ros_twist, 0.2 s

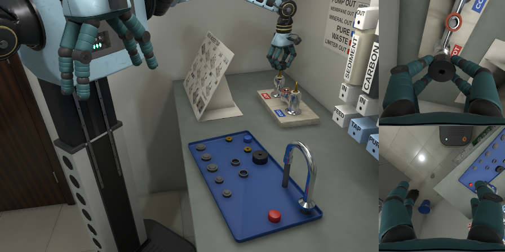R 366 -187 445, 0 0 -100, 0 100 0, 112, tips 19 -66 131, 19 66 131, -19 66 131, -19 -66 131. L 286 698 169, 0 0 -100, -45 -89 0, 29, tips 19 23 130, 19 -22 130, -19 -22 131, -19 22 130. Base. Camera 717 -435 586, -56 66 -51, 79 61 -7

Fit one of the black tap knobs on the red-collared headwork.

right_twist: {linear: {x: 0.000, y: 0.000, z: 0.000}, angular: {x: 0.00, y: 0.00, z: 0.00}}
right_gripper: {position: 0.112}
right_thumb: {thumb_x: 0.000, thumb_y: 0.000, thumb_z: 0.000}
right_index: {index_x: 0.000, index_y: 0.000, index_z: 0.000}
right_middle: {middle_x: 0.000, middle_y: 0.000, middle_z: 0.000}
right_ring: {ring_x: 0.000, ring_y: 0.000, ring_z: 0.000}
left_twist: {linear: {x: 0.003, y: 0.003, z: -0.025}, angular: {x: 0.00, y: 0.00, z: 0.00}}
left_gripper: {position: 0.014}
left_thumb: {thumb_x: 0.000, thumb_y: 0.000, thumb_z: 0.000}
left_index: {index_x: 0.000, index_y: 0.000, index_z: 0.000}
left_middle: {middle_x: 0.000, middle_y: 0.000, middle_z: 0.000}
left_ring: {ring_x: 0.000, ring_y: 0.005, ring_z: -0.004}
cmd_vel: {linear: {x: 0.000, y: 0.000}, angular: {z: 0.00}}
